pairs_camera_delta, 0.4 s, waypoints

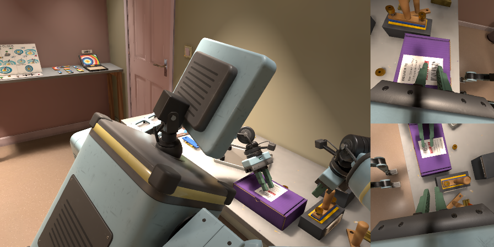R 407 206 798, -13 68 72, 78 -38 50, 14. L 313 238 992, 35 92 -19, -83 22 -51, 23. Base. Camera 700, 5 -91 -40

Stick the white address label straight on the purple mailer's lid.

R: position x=+0 y=+0 z=-1 rotation rx=-0.4 ry=+0.7 rz=-0.2 | L: position x=+0 y=-1 z=+0 rotation rx=-0.4 ry=-0.6 rz=+0.1 | base forward=+0 left=+0 turn_left=+0.0
